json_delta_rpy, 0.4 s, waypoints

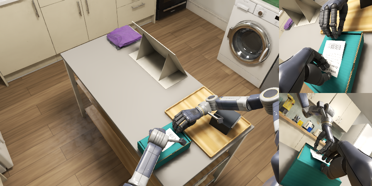R 498 -141 86, 5 73 -69, 10 68 73, 9, tips 16 39 122, 21 63 125, 4 63 125, -13 64 122, -28 66 109. L 496 -11 85, -6 6 -100, -72 68 9, 11, tips 15 -34 124, 21 -61 125, 4 -61 125, -13 -60 122, -28 -62 109. Base. Camera 117 391 1111, 52 -39 -76, -60 -80 0

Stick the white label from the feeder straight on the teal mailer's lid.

{"right": {"position": {"x": 0.9, "y": 1.1, "z": -7.0}, "rotation": {"roll": -0.3, "pitch": 0.1, "yaw": 0.1}, "grip": 0.24, "thumb": {"thumb_x": -1.9, "thumb_y": -15.0, "thumb_z": 4.1}, "index": {"index_x": 0.0, "index_y": 0.1, "index_z": 0.0}, "middle": {"middle_x": 0.0, "middle_y": 0.1, "middle_z": 0.0}, "ring": {"ring_x": 0.0, "ring_y": 0.2, "ring_z": 0.1}, "little": {"little_x": 0.0, "little_y": 0.4, "little_z": 0.0}}, "left": {"position": {"x": -0.6, "y": 1.3, "z": -7.9}, "rotation": {"roll": 0.7, "pitch": 0.7, "yaw": 0.0}, "grip": 0.17, "thumb": {"thumb_x": -0.1, "thumb_y": 0.0, "thumb_z": 0.0}, "index": {"index_x": 1.0, "index_y": -7.8, "index_z": 2.9}, "middle": {"middle_x": 0.0, "middle_y": -2.1, "middle_z": 1.1}, "ring": {"ring_x": 0.0, "ring_y": 0.1, "ring_z": 0.0}, "little": {"little_x": -0.1, "little_y": -0.3, "little_z": 0.0}}}
